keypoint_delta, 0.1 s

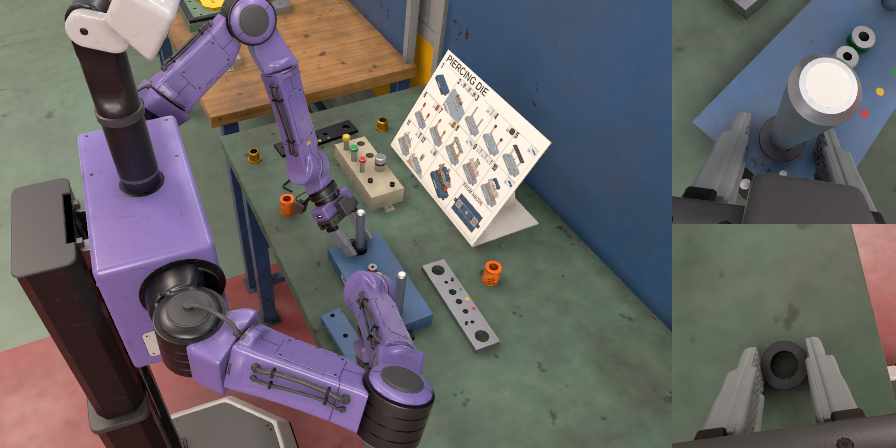R 102 1056 581, 23 82 -52, -92 0 -40, 35. L 43 1023 943, 53 75 -39, -59 0 -81, 52. Base. Camera 1077, 0 71 70, 100 1 0

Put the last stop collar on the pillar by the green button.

R501464508468500486532500514 L500461501 B500500500
